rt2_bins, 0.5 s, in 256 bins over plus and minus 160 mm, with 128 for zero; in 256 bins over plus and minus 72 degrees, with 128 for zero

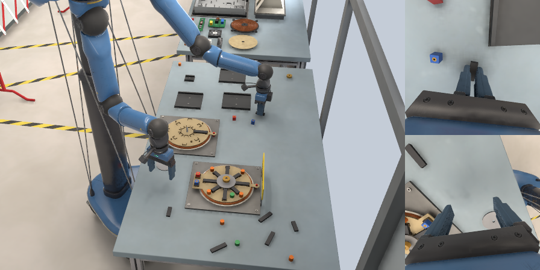R 398 -350 930, 0 0 -100, -100 10 0, 84. L 623 242 885, 0 0 -100, -7 100 0, 14. Base. Camera 1037 -1415 2174, -30 70 -65, 92 40 0

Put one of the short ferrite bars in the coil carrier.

0 128 128 128 128 128 128 26 68 69 145 128 128 159 255 128 128 128
